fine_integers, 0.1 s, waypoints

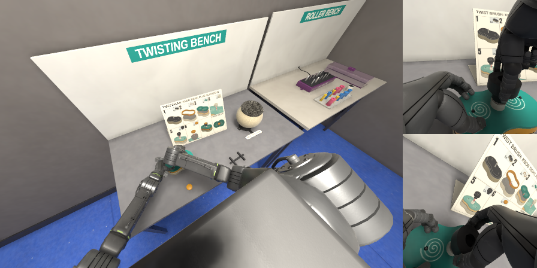R 504 -119 106, 0 0 -100, 85 -53 0, 45, tips 13 8 105, 21 66 105, 5 66 106, -8 35 48, -18 34 44. L 501 -65 67, 9 -71 -70, -99 -2 -10, 42, tips 14 -12 105, 20 -67 105, 5 -67 105, -8 -34 56, -17 -33 50. Base. Head -31 52. Camera 115 -38 790, 53 -32 -79, -52 -85 0
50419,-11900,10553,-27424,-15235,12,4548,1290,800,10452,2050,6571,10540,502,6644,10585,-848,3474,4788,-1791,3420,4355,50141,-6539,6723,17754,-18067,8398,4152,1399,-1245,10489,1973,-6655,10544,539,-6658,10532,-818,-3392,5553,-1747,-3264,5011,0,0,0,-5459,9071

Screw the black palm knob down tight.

50385,-11817,10677,-23105,-21220,51,5038,1303,460,10459,2059,6867,10553,490,6908,10598,-788,3364,4871,-1758,3422,4344,50098,-6443,5787,17899,-18105,8347,3872,310,-1290,10305,1974,-6684,10542,337,-6275,10608,-806,-3400,5558,-1808,-3266,4956,14,19,-6,-5449,9070
